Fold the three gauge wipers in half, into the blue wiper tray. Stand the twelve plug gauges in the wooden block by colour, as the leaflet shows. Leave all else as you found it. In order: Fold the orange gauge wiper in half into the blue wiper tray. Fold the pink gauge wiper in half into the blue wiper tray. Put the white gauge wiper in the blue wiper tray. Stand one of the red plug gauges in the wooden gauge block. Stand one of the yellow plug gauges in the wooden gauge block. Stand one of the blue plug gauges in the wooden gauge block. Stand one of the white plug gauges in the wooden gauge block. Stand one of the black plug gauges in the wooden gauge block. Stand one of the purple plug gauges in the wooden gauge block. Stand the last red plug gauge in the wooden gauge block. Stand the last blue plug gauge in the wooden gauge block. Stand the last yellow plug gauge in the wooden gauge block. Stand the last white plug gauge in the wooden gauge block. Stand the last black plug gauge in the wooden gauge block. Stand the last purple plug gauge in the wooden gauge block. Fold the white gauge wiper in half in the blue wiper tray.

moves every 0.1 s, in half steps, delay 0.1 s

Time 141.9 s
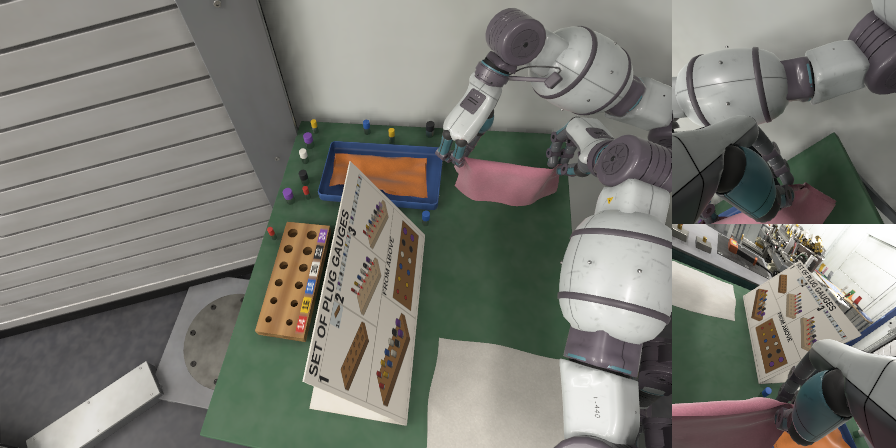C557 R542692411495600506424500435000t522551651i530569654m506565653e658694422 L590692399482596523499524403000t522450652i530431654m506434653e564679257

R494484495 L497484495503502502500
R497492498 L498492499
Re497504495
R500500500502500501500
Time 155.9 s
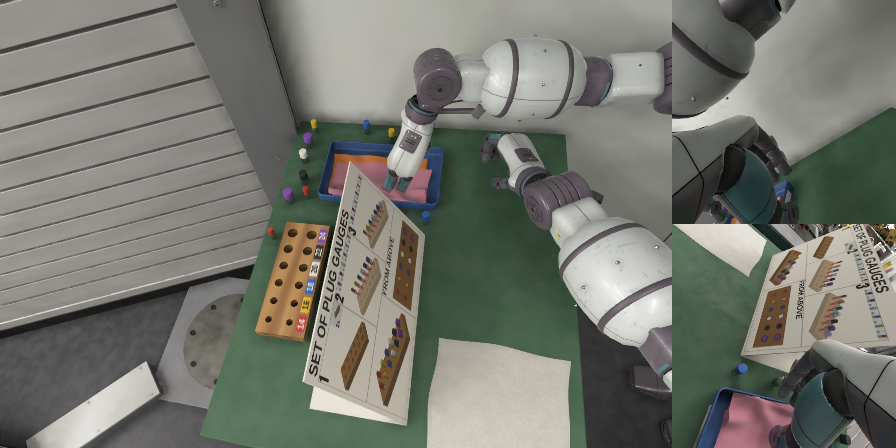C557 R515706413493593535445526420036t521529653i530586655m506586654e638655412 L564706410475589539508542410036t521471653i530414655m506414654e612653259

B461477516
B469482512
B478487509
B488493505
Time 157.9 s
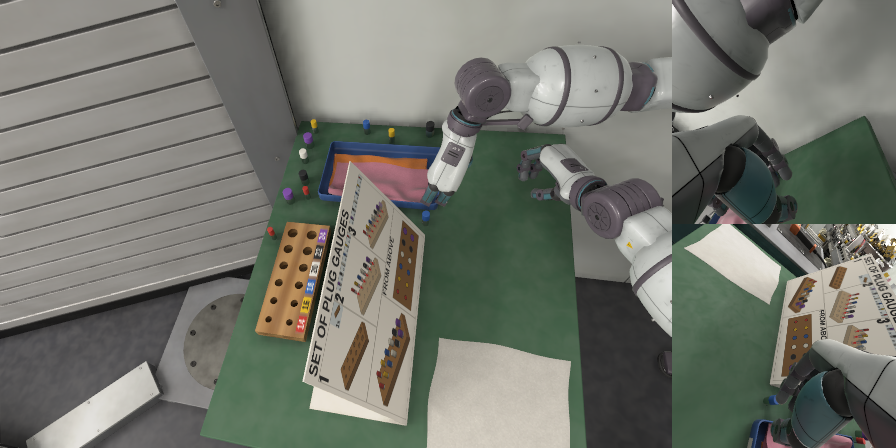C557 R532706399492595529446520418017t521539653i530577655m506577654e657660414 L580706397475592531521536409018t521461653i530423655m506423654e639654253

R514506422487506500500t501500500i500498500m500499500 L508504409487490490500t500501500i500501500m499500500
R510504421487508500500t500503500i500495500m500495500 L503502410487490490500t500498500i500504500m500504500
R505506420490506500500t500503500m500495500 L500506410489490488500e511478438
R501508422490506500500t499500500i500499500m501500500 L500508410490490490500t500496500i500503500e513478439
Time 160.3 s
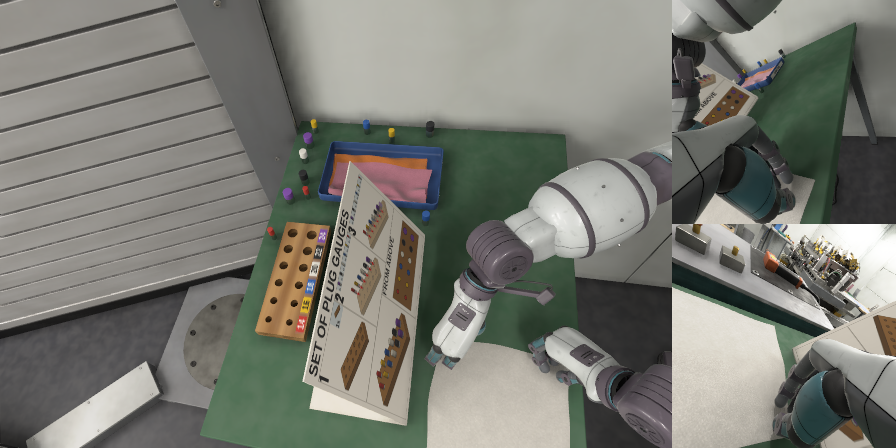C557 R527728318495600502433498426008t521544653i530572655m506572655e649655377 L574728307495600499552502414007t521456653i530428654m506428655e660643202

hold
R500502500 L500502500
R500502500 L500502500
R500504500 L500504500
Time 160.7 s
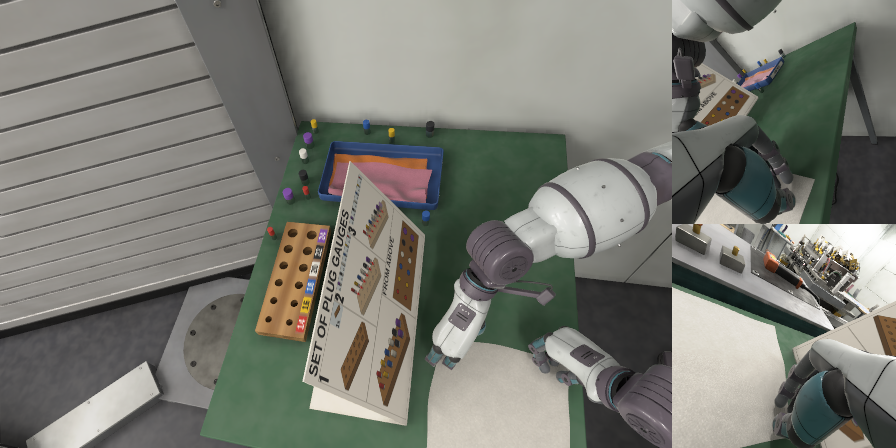C557 R527728318495600502433498426008t521544653i530572655m506572655e649655377 L574728307495600499552501414007t521456653i530428654m506428655e660643202

R500506500 L500506500
L500506500
R500504500 L498504499
R500504500 L498504499
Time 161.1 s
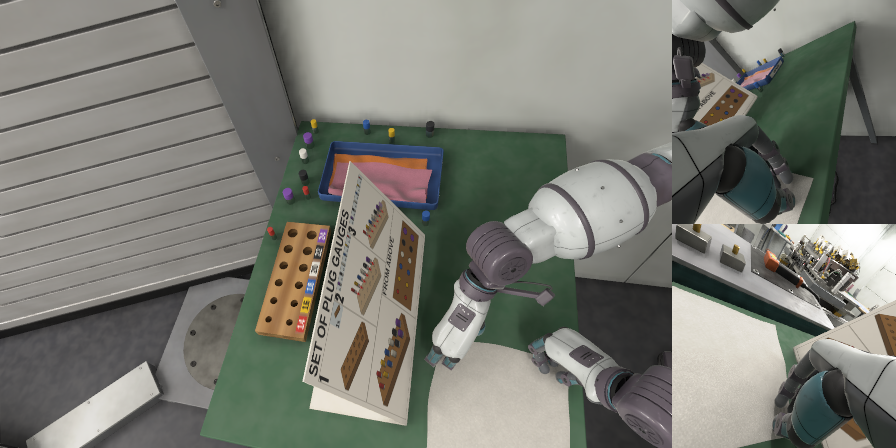C557 R527729318495600502433498426008t521544653i530572655m506572655e649655376 L574730307495600499552501414007t521456653i530428654m506428655e660644202

R500506500 L500504500
hold
hold
hold
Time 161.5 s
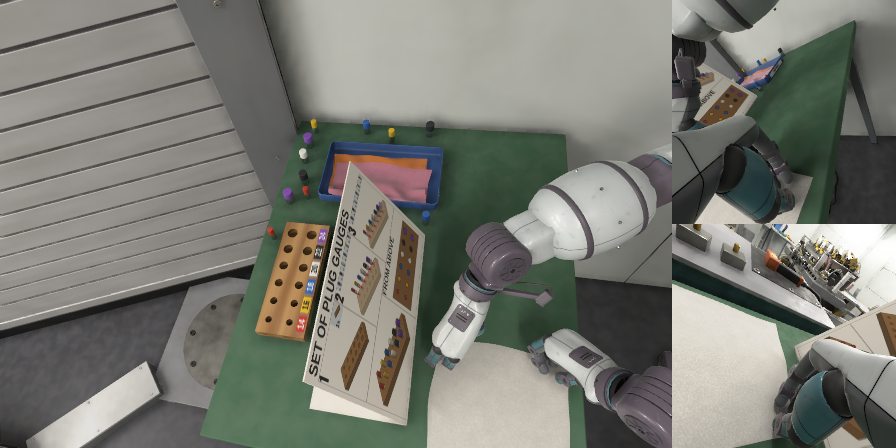C557 R527730318495600502433498426008t521544653i530572655m506572655e649655375 L574730307495600499552501414007t521456653i530428654m506428655e660644202

R500500500 L500502500
R500502500 L500504500t501501500
R500504500 L500506500
R500506500
R500506500
L500504500
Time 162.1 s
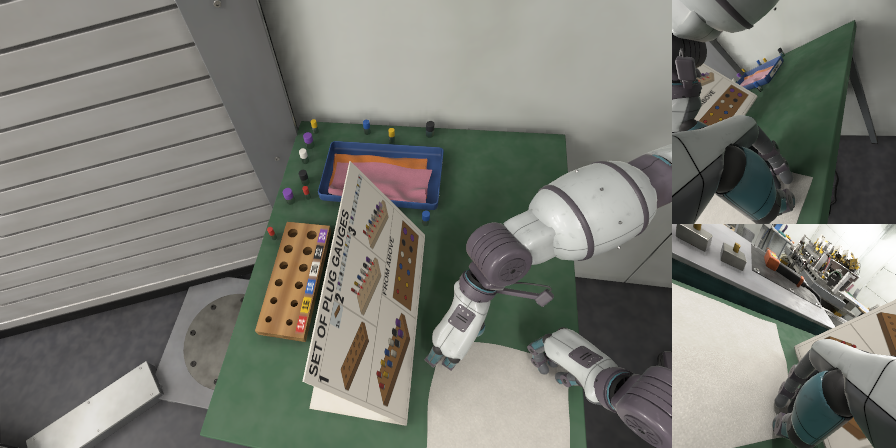C557 R527730318495600502433498426008t521544653i530572655m506572655e649655375 L574730307495600499552502414008t521456653i530428654m506428655e660644202

R501506506 L501504506i500500501
R503506515 L503504515
R505506529 L506506528i500499501
R508506545i500498499 L508504542t502499500
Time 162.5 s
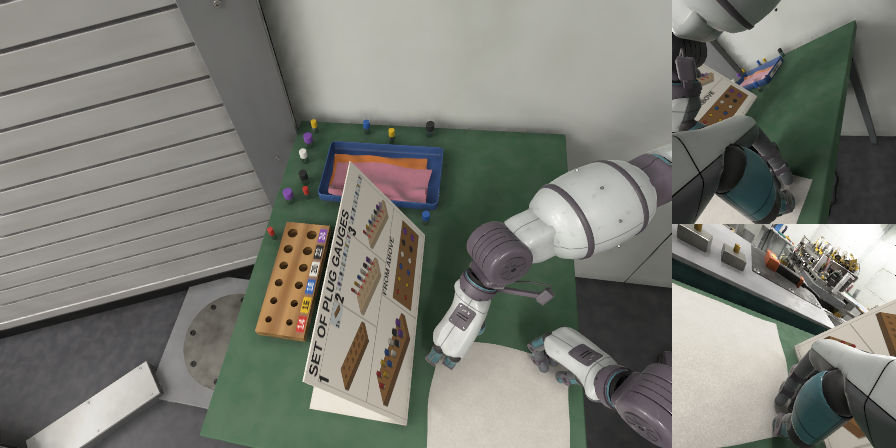C557 R528730319495600502433498425009t521544653i530575655m506572655e650657378 L575730308495600499552501414010t519459654i530429655m506428655e660645203

R509506556 L510504554t504497499i500498500
R510506562i500497499 L513504561i500497500
R511506563i500497499 L514504560t505496499
R513504561 L514504560t504496500
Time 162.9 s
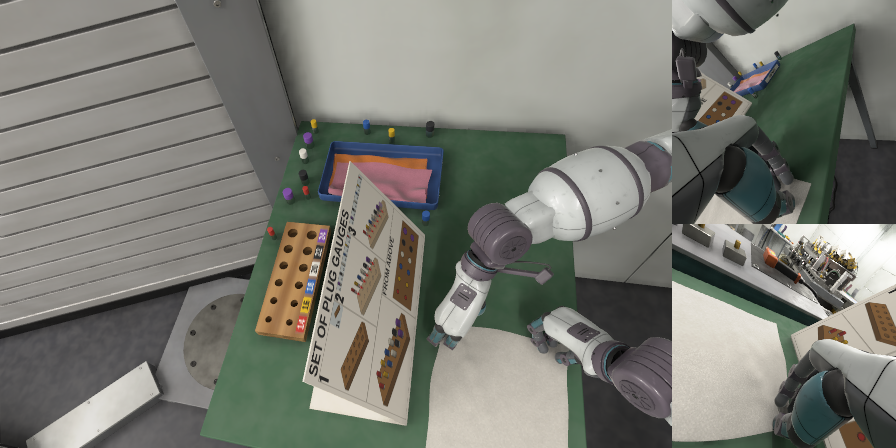C557 R530730329494600502433498426008t522544653i530573654m506572655e652661386 L576730318495600498552501414009t521458653i530429654m506428655e657647207

R513504561i500497500 L512504558
R511504560t499498501 L513504561
R511504560i500500501 L513506561t503496499
R511504563i500501500 L514506562i500501500
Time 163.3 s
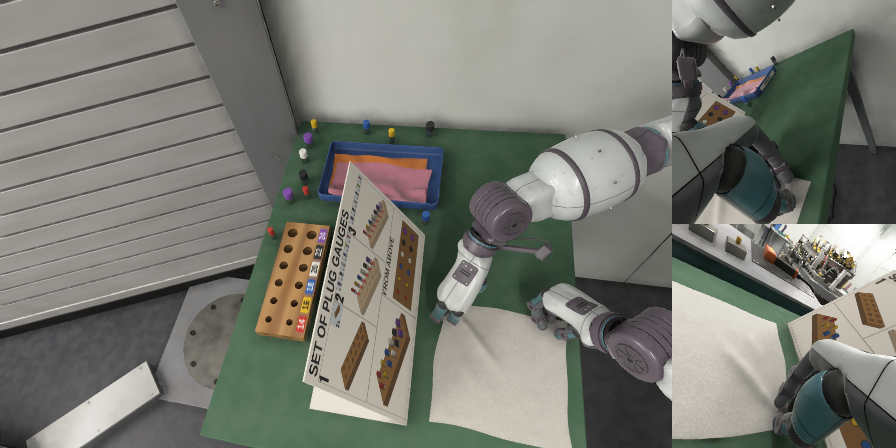C557 R532730341494600502433498426006t522545653i530571655m506572655e656665396 L579730330495600498552501414009t521457654i530427655m506428655e654650214

R511506563 L514506560
R513506561 L514506560
R513506561 L514506560
R513506561 L514506560
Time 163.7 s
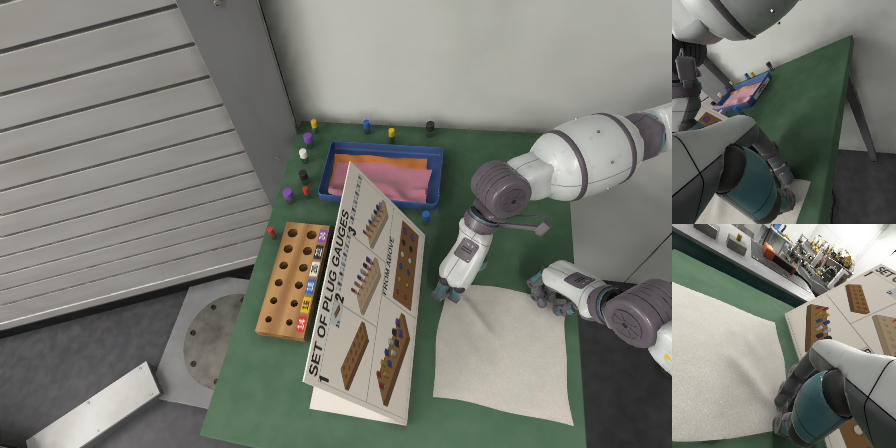C557 R535730352494600502433498425007t521545653i530573655m506572655e659667405 L581730341495600499552501414006t522456653i530429654m506428655e652654221

R511506560t499498501 L512506558t502498500
R510506552 L512506553i501498501
R509506543t499497500i499498499 L511506544
R507506533 L508506532
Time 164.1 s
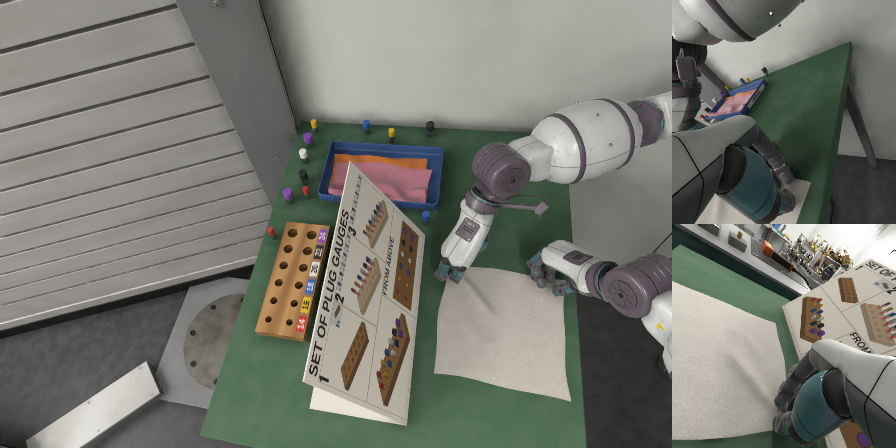C557 R537730363494600502433498426006t522546653i530573655m506572655e662669412 L584730352495600498552501414008t521457653i530428655m506428655e649657228

R503506522t499495501 L505506522i500498500
R500506513t499495501
Rt499495501 Lt503497499
Ri501501501
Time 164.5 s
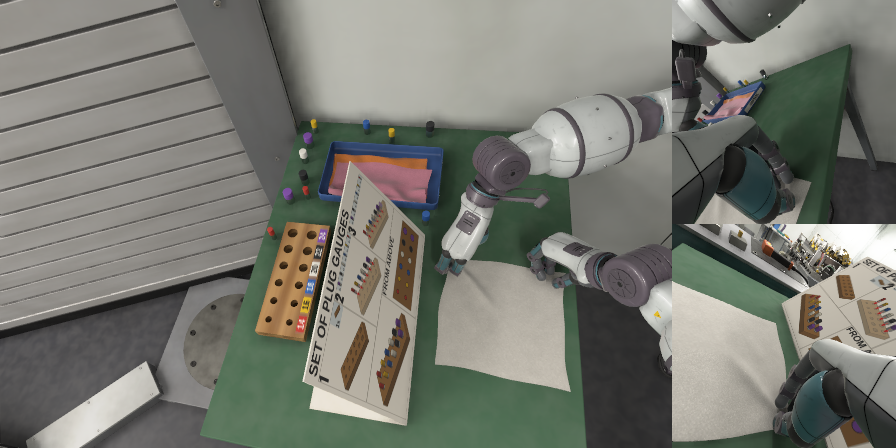C557 R538730366495600502433498425005t522546653i529571654m506572655e664669415 L584730355495600498552501414008t521456653i530427655m506428655e648658232

Rt499494502
R500500503t499490502i501505501m500504500 L500500503500502500500t503501500i500496501m500497500
R500490503t499486501i500510500m500507500 L500490500500506500500t502506500i500491501m500493500
R497478495t499482500i500513500m500510500 L498478493502512501500t502511500i499486500m500490500
R492466484500502500500t500484499i500511500m500511500 L494468482502518501500t499514500i500488499m500489500
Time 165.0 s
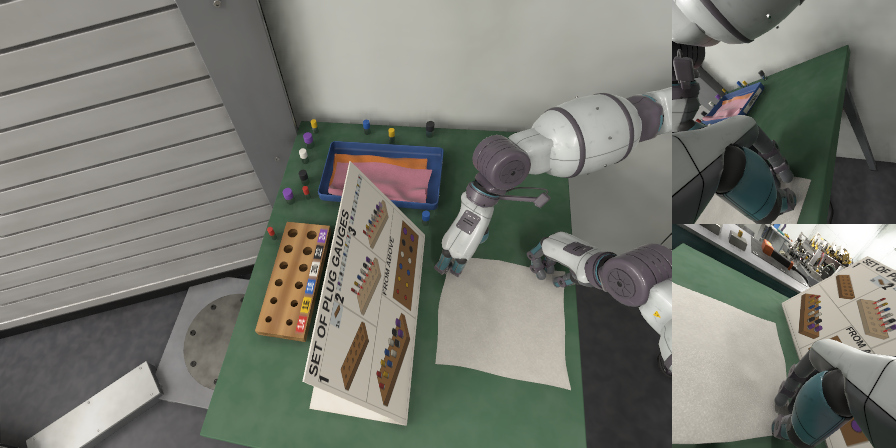C557 R538730367495600502433498426018t521538654i530576655m506576655e664669415 L585730355495600498550501413012t524457653i530424655m506425655e648657231

R490472464t501492499i500510500m500511500 L493474467500524500500t498513500i500491499m500489500
R489490450t501495500i500509500m500511500 L490488451500524500500t498512500i500492500m500489500
R485502442500498500500i500507500m500508500 L485500442501522498500t498509500i500493500m500491499
R482502439500496500500 L483504438500520497500m500495499
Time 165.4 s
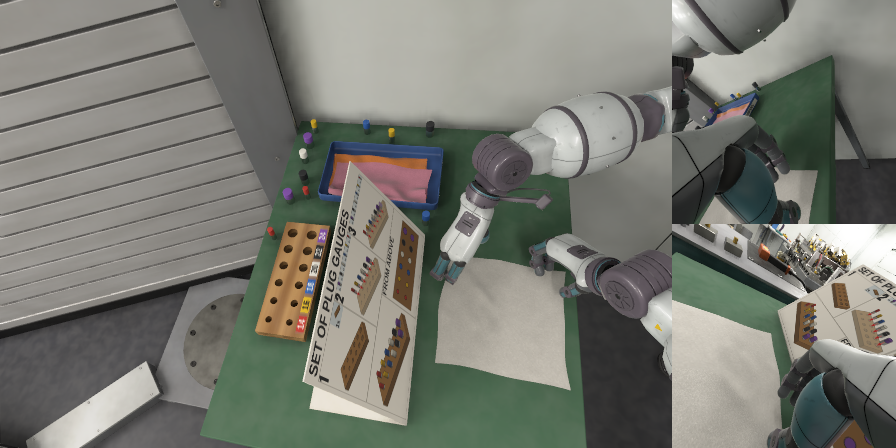C557 R536725360495600502433498426046t521523653i530590655m506589655e661667412 L583724349493600499536502407041t522473653i530410654m506411655e648651226

R483500441 L483502438500520497500i500498500m500498500e506478469
R483500441 L485500439501518498500t500501500
R486508448 L488508444500514500500
R488518457 L492522455498510499500
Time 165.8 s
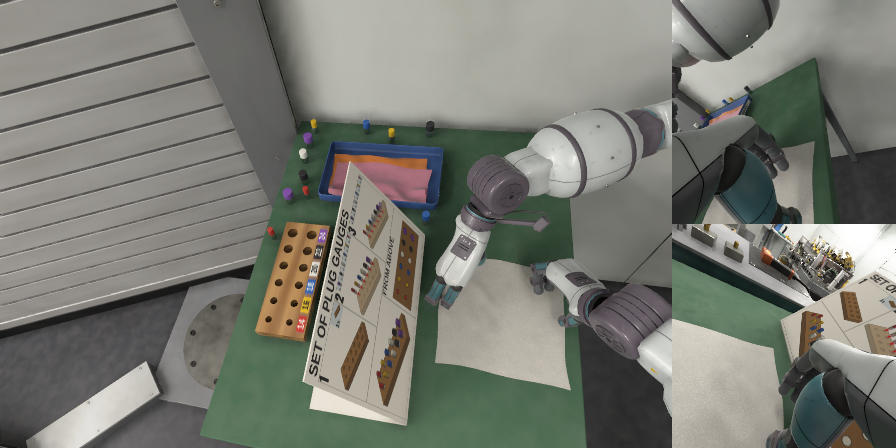C557 R532725348495600502434498425052t521521654i530594655m506594655e656664402 L579724336494600501523502403052t521478653i530406654m506406654e649648219

R494528472 L495526471498508499500
R497528488 L494524485
R498518496 L498518496
R501508498
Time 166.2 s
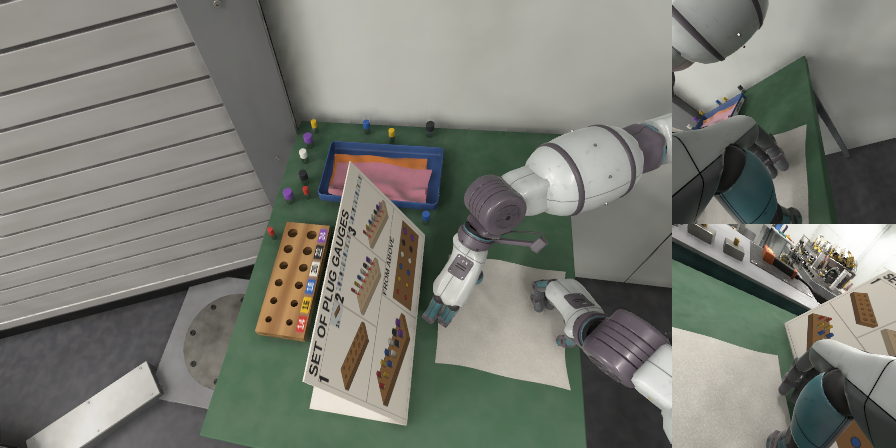C557 R530729341495600502434499425052t521521654i530594655m506594655e654663395 L578729329494600501517502401052t521478653i530406654m506406654e651649217

L503504500500500500500
hold
hold
hold
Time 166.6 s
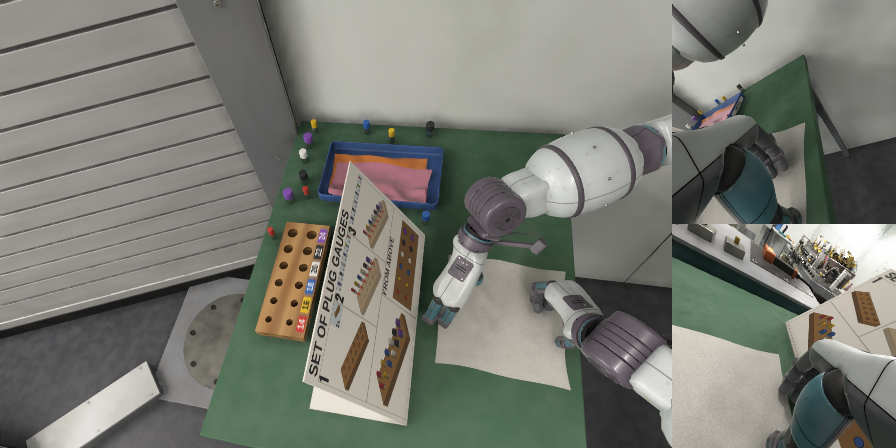C557 R531730341495600502434498425052t521521654i530594655m506594655e654663395 L579730329494600501517502401052t521478653i530406654m506406654e652650218

R499502502
hold
R500502500 L500500500
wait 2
R500504500 L500502500
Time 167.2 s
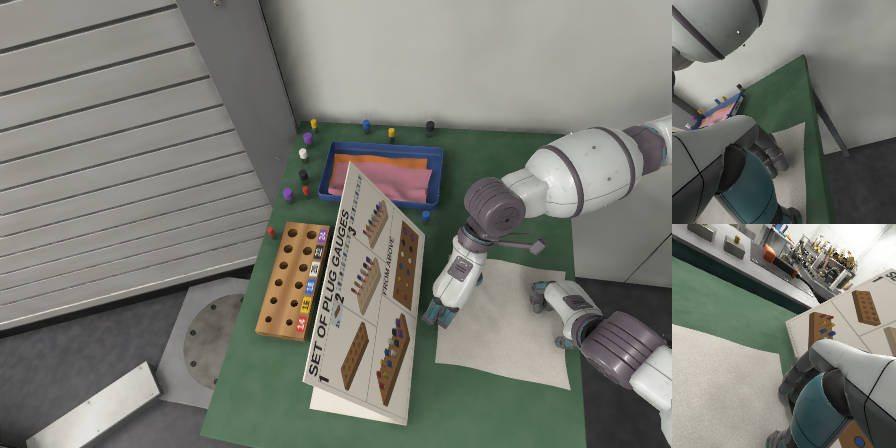C557 R530730341495600502434498425052t521521654i530594655m506594655e654663394 L578730329494600501517502401052t521478653i530406654m506406654e651650218

R500506500 L500506500
R500508500 L500510500
R500510500 L500510500
L498512499
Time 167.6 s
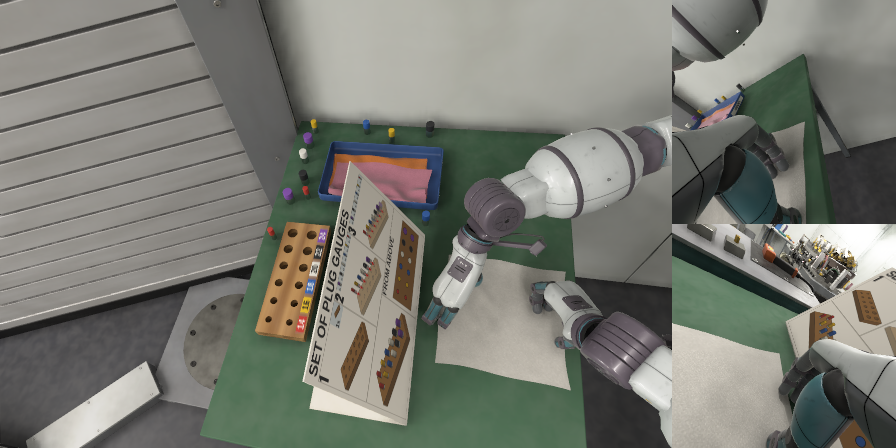C557 R530730341495600502434498425052t521522654i530594655m506594655e654663394 L578730329494600501517502401052t521478653i530406654m506406654e652650218

L498510499
Rt501500500
R499512502
R499510502t501500499
Ri500501500 L498508499t500500501i500500501
hold
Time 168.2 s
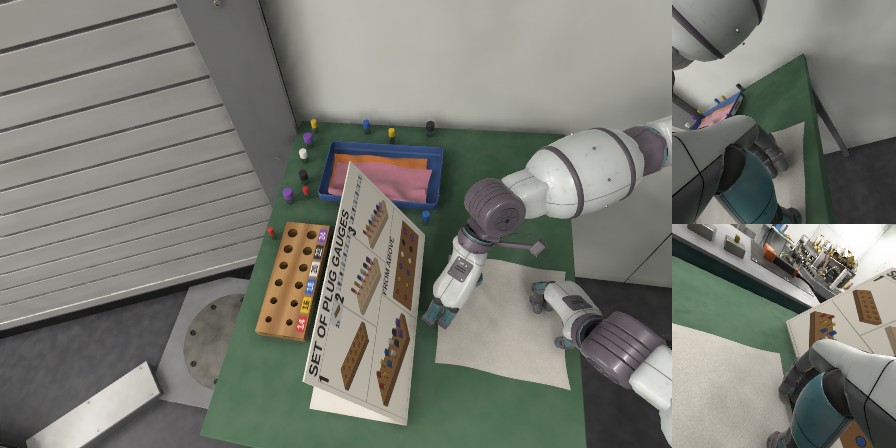C557 R531730341495600502434498425052t521522653i530594655m506594655e654663393 L578730329494600500517501401052t521478653i530406654m506406654e651650218

Rt502501500 Lt501500501
L498508499
hold
Lt501500500i501499500
Rt501503501i500497500m500496500 Lt500495500i500505500m500503500
R500508500t501504501i500495500m500494500 Lt500494499i500507499m500505500
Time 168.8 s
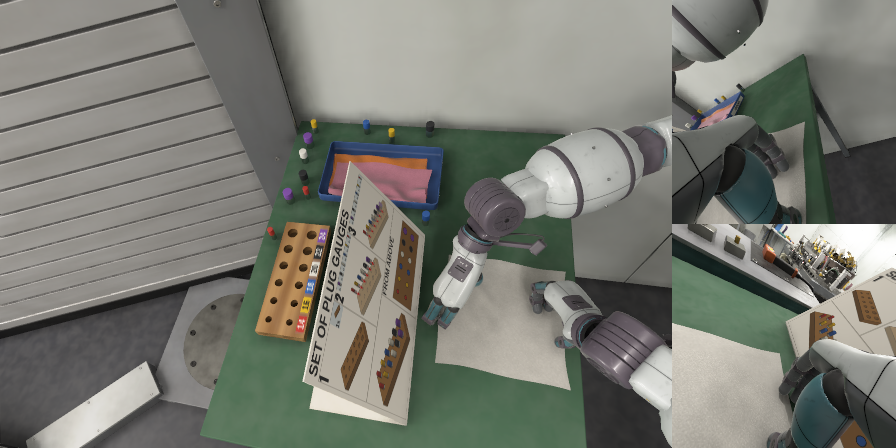C557 R531731341495600502434498425052t521521653i530594655m506594655e654663394 L578730329494600500517501401051t521478654i530406655m506406654e651650218

Lm500505500
Rt501505500i500495500m500496500 L498508499498500499500t500493499m500505500
R497508500t501506500i500495500 Lt500495500i500503500
Lt500496500
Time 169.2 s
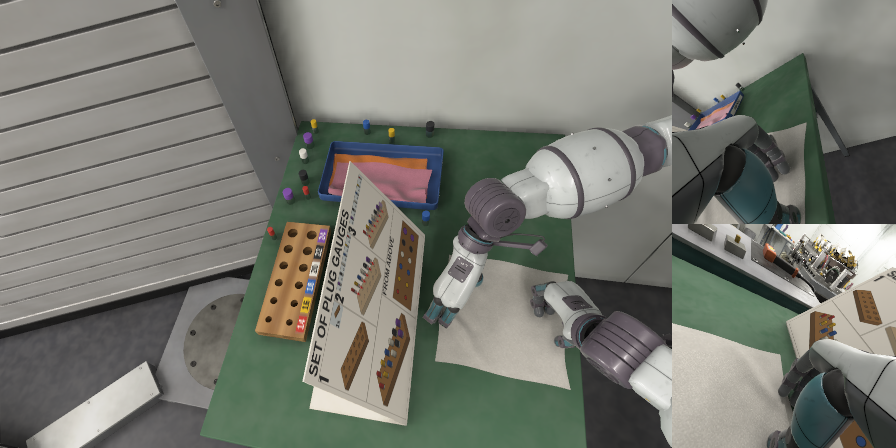C557 R531730341495600502434498425045t521523654i530590655m506587655e654663394 L578730329495600500517501401040t521473653i530412654m506413654e651650218

Rt501507500 L499508502t500497500
Rt500507499i500497499m500497499 Lt501489498i500507499m500504499
Rt501514497i500493498m500494498 Lt502481496i500511497m500506498
R498510499t501520496i500489498m500492498 L498510499m500506498
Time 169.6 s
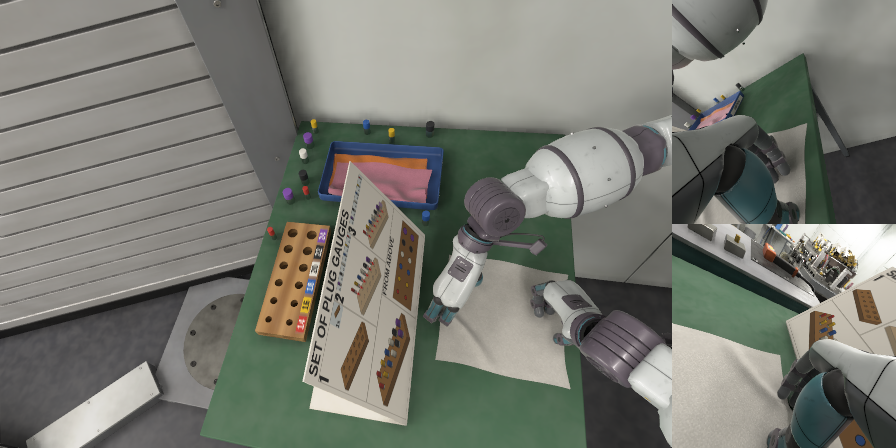C557 R531730342495600503434499425037t521526653i530585654m506584654e654663394 L578730330495600500517501401027t522464652i530416654m506417653e651650219

Rt501517497i500492499m500495499 L500510497497500500500t500493499i500507499m500504500
Rt501510498 Lt499502501i500502501m500501501
Rt500504499i500499500m500499500 Lt499506502i500501501
Rt499490503i500508502m500506502 Lm500501501
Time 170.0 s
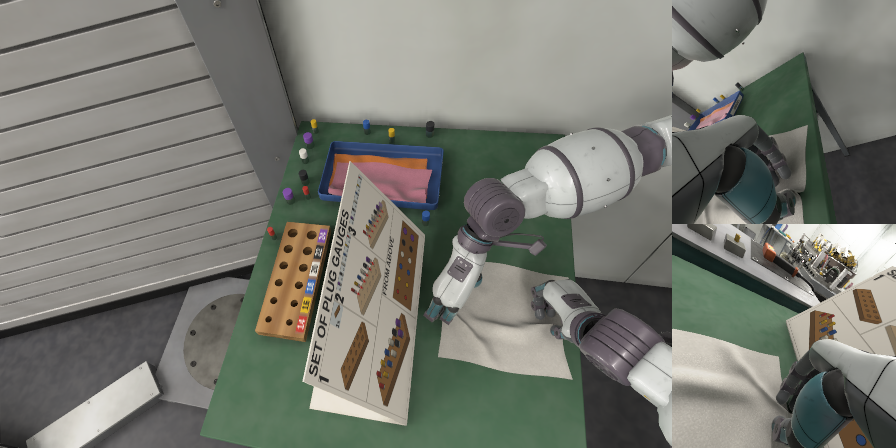C557 R530731342495600502434498425016t523541651i530577653m506579653e654663394 L578730330494600499517500401017t522458651i530420654m506420653e651650219

Rt499488503i500512502m500507502 Lt500504501
Rt499489502i500513502 Lt500503501
Rt499490501i500510501m500503500
Rt499491501i500507501 Lt500502501i500501501
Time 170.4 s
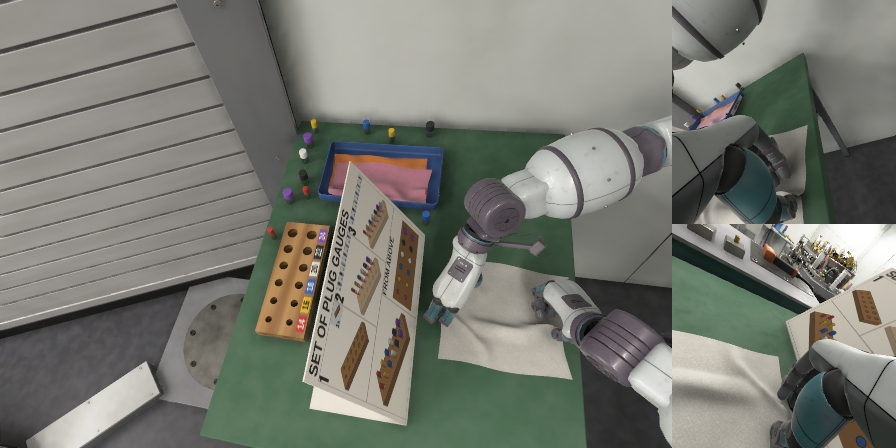C557 R530730341495600502434498425033t521533653i530587654m506586655e654663394 L578730330494600500517501401022t522463652i530420654m506421654e651650218

Rt500496501i500506501m500499500
Rt500503501i500497500m500495500 L500510497t500497500i500503500m500502500
Rt500504500i500492500 L500510497t501489497i500508498m500505499
Rt500505500i500488500m500495500 Lt502482495i500513496m500507498
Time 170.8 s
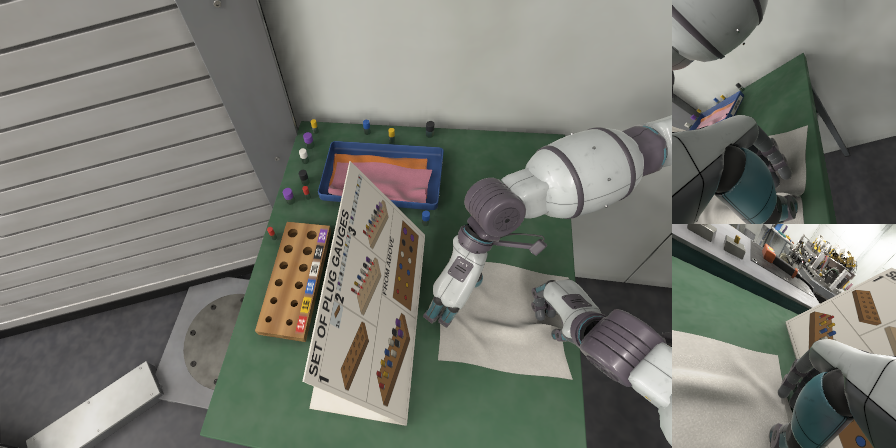C557 R531730341495600502434498425032t521532654i530586655m506582654e654663394 L578730330494600500517501401018t522460652i530421654m506423654e651650218

Rt500506500i500494500m500495500 L500508497
R498508499t500505500i500495500m500495500 Lm500504499
Rt500507499i500495499 L498506499t500496499i500505499
R498506499i500495499 L498506499t500498500
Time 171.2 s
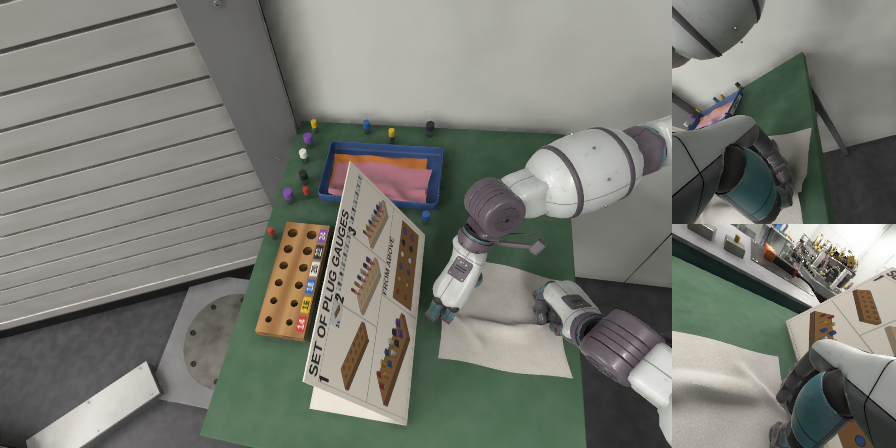C557 R531730341495600502434499425025t521533654i530580655m506577655e654663394 L578731330494600499517500401000t523448649i530430652m506429652e651650218

R500506500t501514497i500491498m500497499 Lt499499501m500501500
Rt502518495i500487496m500495498 Lt499502501i500502500
R500508500t502518495m500495498 L500508497t499504502i500500501m500500501
Rt501509497i500495498 Lt499506502i500499501
